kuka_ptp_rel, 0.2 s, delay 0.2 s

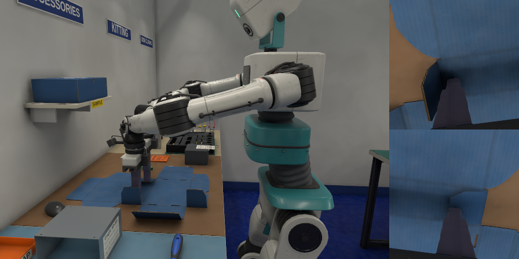R joints 79 14 -96 73 82 -79 61, 508 -51 31, 0 0 -100, 0 -100 0, 0. L joints 77 20 -96 77 80 -77 58, 508 93 15, 0 0 -100, 0 -100 0, 0. Torso joints 389. Base. Camera 244 946 449, 8 -97 -21, -100 -8 1

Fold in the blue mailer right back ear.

R: PTP_REL {A1 1.91, A2 5.16, A3 1.43, A4 5.26, A5 1.02, A6 -2.27, A7 -0.20}
L: PTP_REL {A1 0.40, A2 0.21, A3 0.23, A4 0.54, A5 0.18, A6 -0.48, A7 0.23}
L: GRIP(0.1)
